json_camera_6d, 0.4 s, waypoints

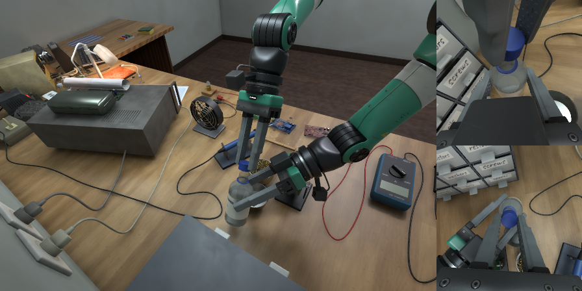R 58 33 453, -17 95 25, -63 -30 72, 25. L 45 112 484, -84 48 25, 2 -44 90, 51. Base. Camera 523, -10 -70 -71
{"right": {"position": [0.058, 0.033, 0.453], "rotation": [-0.759, 0.034, -0.651, -0.630, -0.295, 0.719], "gripper": 0.025}, "left": {"position": [0.045, 0.112, 0.484], "rotation": [-0.541, -0.760, -0.360, 0.017, -0.437, 0.899], "gripper": 0.051}, "base": [0.000, 0.000, 0.000]}

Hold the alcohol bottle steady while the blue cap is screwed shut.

{"right": {"position": [0.059, 0.041, 0.456], "rotation": [-0.758, 0.034, -0.651, -0.630, -0.296, 0.718], "gripper": 0.018}, "left": {"position": [0.045, 0.112, 0.483], "rotation": [-0.540, -0.760, -0.360, 0.017, -0.437, 0.899], "gripper": 0.045}, "base": [0.000, 0.000, 0.000]}
